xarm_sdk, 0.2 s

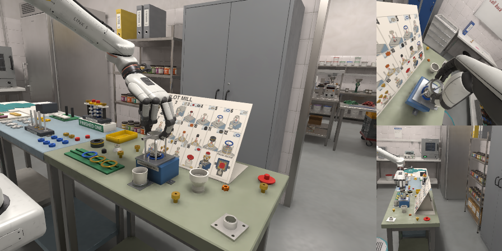R 523 -146 168, 4 -1 -100, 1 -100 1, 52, tips 22 29 176, 34 101 178, 9 102 177, -15 61 80, -31 60 72. Base. Camera 3 -631 371, 80 55 -25, 57 -82 5
arm.set_servo_cartesian([522.6, -146.4, 168.5, 179.3, -2.2, 0.4])
arm.set_gripper_position(324)
arm.move_thumb(21.7, 28.7, 176.4)
arm.move_index(34.3, 101.4, 177.9)
arm.move_middle(9.2, 102.4, 177.3)
arm.move_ring(-14.7, 61.0, 79.8)
arm.move_little(-31.3, 59.6, 72.4)
base.move(0.0, 0.0, 0.0)

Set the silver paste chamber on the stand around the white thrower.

arm.set_servo_cartesian([522.7, -146.4, 150.2, 179.3, -2.1, 0.4])
arm.set_gripper_position(230)
arm.move_thumb(23.4, 50.6, 171.6)
arm.move_index(32.8, 90.5, 175.8)
arm.move_middle(8.9, 91.5, 174.3)
arm.move_ring(-15.0, 61.5, 79.5)
arm.move_little(-30.5, 59.0, 72.8)
base.move(0.0, -0.1, 0.0)
